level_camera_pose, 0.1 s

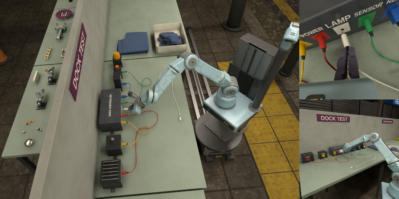R -187 1245 952, -76 64 6, 8 0 100, 4. Base. Camera 1297, -4 77 63, 100 5 0
R453811488424564506508500600004 B500500500

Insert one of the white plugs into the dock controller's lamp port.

R452811488423564506508500600000
